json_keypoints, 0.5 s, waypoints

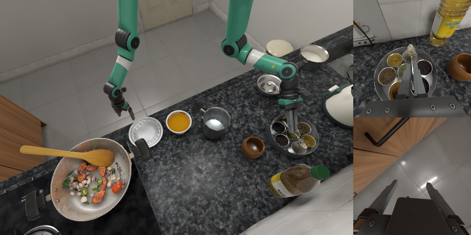R 289 -286 698, 4 -1 -100, 1 -100 1, 80. L 246 531 901, 64 39 -66, 56 -83 5, 6. Base. Camera 678 197 1595, -45 -19 -87, -30 95 -5
{"right": {"points": [283.9, -284.5, 817.8, 288.1, -235.8, 697.3, 289.0, -335.8, 698.4]}, "left": {"points": [168.5, 484.0, 979.3, 252.9, 520.7, 901.2, 238.5, 541.8, 899.8]}, "base": [0.0, 0.0, 0.000]}

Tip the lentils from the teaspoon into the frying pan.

{"right": {"points": [283.9, -284.7, 817.8, 288.1, -236.0, 697.4, 289.1, -336.0, 698.5]}, "left": {"points": [196.3, 432.4, 1026.0, 285.8, 452.4, 948.1, 278.6, 471.0, 947.0]}}
